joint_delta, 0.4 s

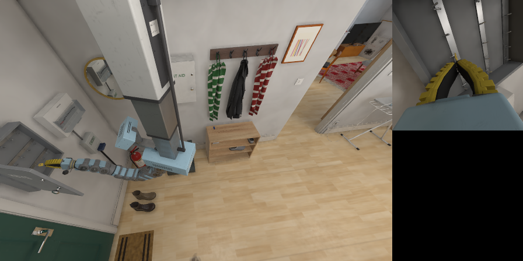R joints -18 18 3 21 -150 8 -107, 862 267 1322, 77 42 48, -43 -23 88, 0. Torso joints 154. Base. Camera -317 414 2142, 21 -64 -74, -96 -27 -4

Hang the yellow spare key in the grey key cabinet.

R495501503495516495485500 B500500500
